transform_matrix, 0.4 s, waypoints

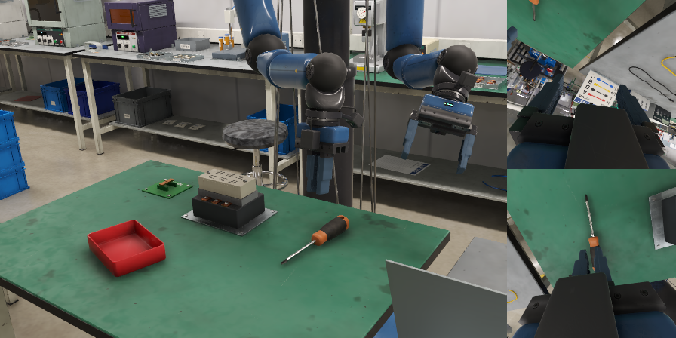R 559 40 126, 21 -6 -98, -54 -84 -6, 14. L 536 257 182, 71 -23 -67, 9 97 -23, 94. Base. Camera 1562 146 560, -91 -21 -36, -21 98 -5
right matrix: 0.812 -0.544 0.208 0.559 -0.544 -0.837 -0.065 0.040 0.210 -0.061 -0.976 0.126; gripper: 0.014
left matrix: -0.700 0.093 0.708 0.536 -0.101 0.969 -0.226 0.257 -0.707 -0.230 -0.669 0.182; gripper: 0.094
base: 0.000 0.000 0.000

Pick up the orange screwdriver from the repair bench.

right matrix: 0.812 -0.544 0.209 0.554 -0.544 -0.837 -0.065 0.041 0.210 -0.061 -0.976 0.071; gripper: 0.038
